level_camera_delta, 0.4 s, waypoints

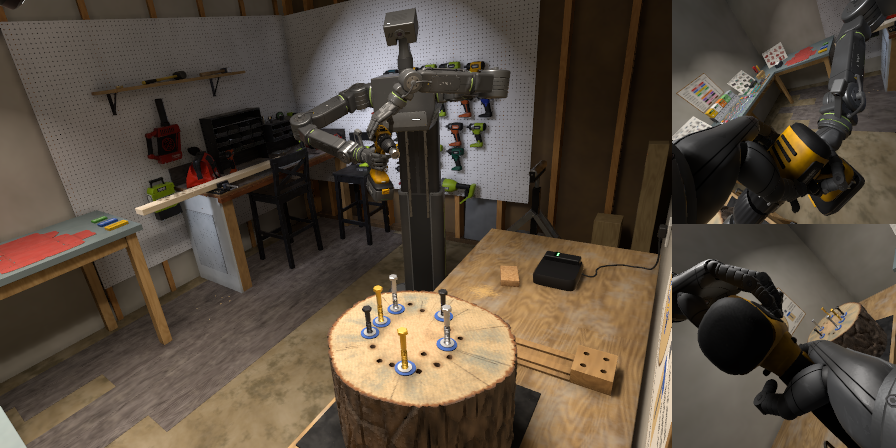R 156 344 1416, 98 0 -22, -22 7 -97, 20, tips 30 26 87, 17 80 101, 4 37 76, -8 31 72, -22 44 71. L 123 276 1404, -3 98 18, 99 1 11, 47, tips 14 -10 105, 16 -70 105, 2 -69 105, -11 -68 102, -24 -83 88. Base. Camera 1566, -5 38 92, 99 12 0

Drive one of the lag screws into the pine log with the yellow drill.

R504499501503497502488t497540479i500495503m499499466r500503467l504492467 L500500505500502498488t500501500i500501500m500501500r500501500 B500500500
